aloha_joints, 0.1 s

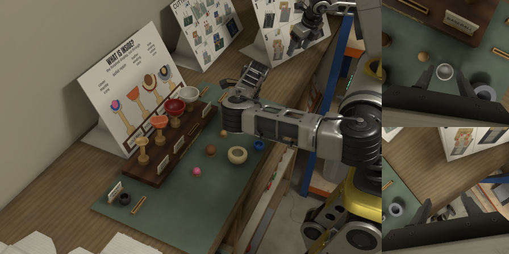R joints 115 96 -109 126 -101 87 55, 347 -414 165, 24 -11 -96, -42 -91 0, 70. L joints 80 -2 -99 81 66 -82 -83, 444 -77 42, 26 5 -96, 18 -98 0, 55. Torso joints 453. Base. Camera 54 1018 992, 35 -68 -65, -89 -46 0
[1.404, -0.033, -1.723, 1.411, 1.159, -1.431, -1.453, 0.50, 2.012, 1.681, -1.909, 2.204, -1.766, 1.524, 0.964, 0.64, 0.453, 0.000, 0.000, 0.000]

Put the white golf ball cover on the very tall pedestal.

[1.390, -0.036, -1.733, 1.401, 1.146, -1.417, -1.452, 0.50, 2.012, 1.681, -1.910, 2.204, -1.766, 1.524, 0.964, 0.64, 0.453, 0.000, 0.000, 0.000]
